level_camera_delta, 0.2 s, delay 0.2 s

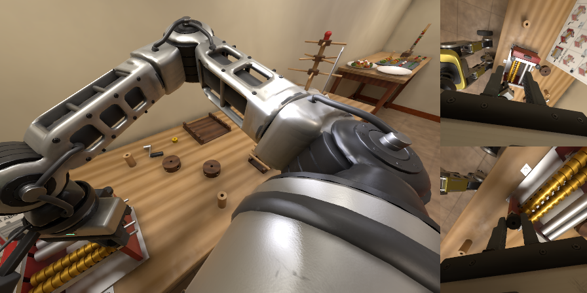R -212 336 94, 0 100 0, -100 0 -5, 26. L -384 58 -59, 0 100 0, -67 0 74, 37. Base. Head -52 42. Camera 1324, 0 67 74, 100 0 0

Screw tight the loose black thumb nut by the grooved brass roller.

R500500501500536500474 L500500500 B500500500 E500500
